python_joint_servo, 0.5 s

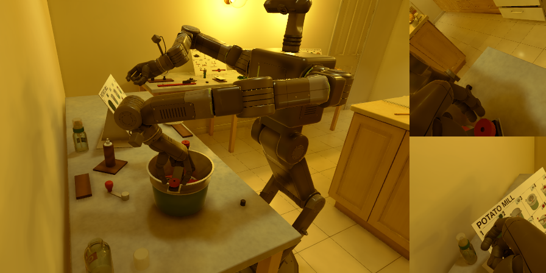R joints 120 57 -118 123 -137 86 -17, 526 -296 333, 74 20 -64, 25 -97 0, 27, tips 16 17 106, 16 76 107, 6 44 74, -10 40 66, -22 39 60. L joints 92 8 -110 40 -66 116 12, 515 170 169, 0 0 -100, 95 -32 0, 38, tips 15 -20 124, 23 -73 125, 7 -74 125, -10 -40 66, -21 -40 59. Torso joints 378. Base. Camera 722 721 584, -43 -80 -43, -89 45 5
right.servo_j([2.091, 0.991, -2.051, 2.151, -2.394, 1.497, -0.301])
right.gripper.move(0.027)
right.move_thumb(0.016, 0.017, 0.106)
right.move_index(0.016, 0.076, 0.107)
right.move_middle(0.006, 0.044, 0.074)
right.move_ring(-0.010, 0.040, 0.066)
right.move_little(-0.022, 0.039, 0.060)
left.servo_j([1.614, 0.148, -1.924, 0.692, -1.148, 2.019, 0.203])
left.gripper.move(0.038)
left.move_thumb(0.015, -0.020, 0.124)
left.move_index(0.023, -0.073, 0.125)
left.move_middle(0.007, -0.074, 0.125)
left.move_ring(-0.010, -0.040, 0.066)
left.move_little(-0.021, -0.040, 0.059)
torso.move(0.378)
base.move(0.000, 0.000, 0.000)

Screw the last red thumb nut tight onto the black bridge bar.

right.servo_j([2.094, 0.994, -2.050, 2.152, -2.392, 1.497, -0.304])
right.gripper.move(0.028)
right.move_index(0.017, 0.077, 0.107)
right.move_little(-0.021, 0.039, 0.060)
left.servo_j([1.599, 0.454, -1.808, 0.905, -0.795, 1.614, 1.231])
torso.move(0.377)
